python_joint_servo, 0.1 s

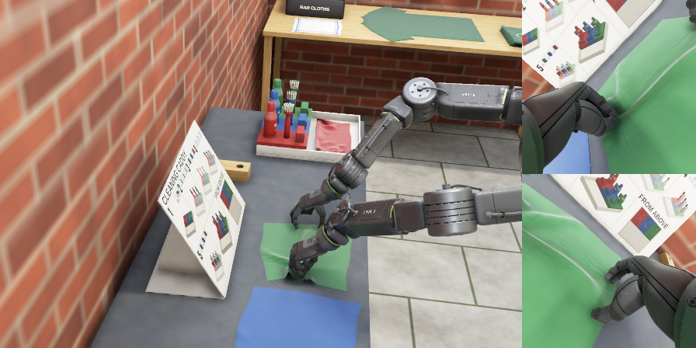R joints 88 18 -122 73 53 -43 83, 643 -85 16, 1 0 -100, 100 0 1, 52, tips 13 7 105, 20 71 105, 6 72 106, -8 34 56, -18 33 50. L joints 89 21 -124 74 53 -40 82, 645 114 13, 1 0 -100, -100 0 -1, 0, tips 12 -36 102, 17 -44 105, 2 -42 102, -9 -36 47, -19 -35 43. Torso joints 761. Base. Camera 632 1346 996, 9 -86 -50, -99 -13 4
right.servo_j([1.528, 0.312, -2.123, 1.270, 0.921, -0.759, 1.453])
right.gripper.move(0.052)
right.move_thumb(0.013, 0.007, 0.105)
right.move_index(0.020, 0.071, 0.105)
right.move_middle(0.006, 0.072, 0.106)
right.move_ring(-0.008, 0.034, 0.056)
right.move_little(-0.018, 0.033, 0.050)
left.servo_j([1.546, 0.365, -2.168, 1.286, 0.927, -0.705, 1.437])
left.gripper.move(0.000)
left.move_thumb(0.012, -0.036, 0.102)
left.move_index(0.017, -0.044, 0.105)
left.move_middle(0.002, -0.042, 0.102)
left.move_ring(-0.009, -0.036, 0.047)
left.move_little(-0.019, -0.035, 0.043)
torso.move(0.761)
base.move(0.000, 0.000, 0.000)

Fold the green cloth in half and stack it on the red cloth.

right.servo_j([1.527, 0.311, -2.123, 1.268, 0.922, -0.758, 1.451])
right.gripper.move(0.053)
left.servo_j([1.543, 0.363, -2.169, 1.281, 0.928, -0.704, 1.436])
left.move_thumb(0.016, -0.058, 0.091)
left.move_index(0.016, -0.029, 0.098)
left.move_middle(0.004, -0.035, 0.098)
left.move_ring(-0.009, -0.036, 0.048)
left.move_little(-0.018, -0.035, 0.042)
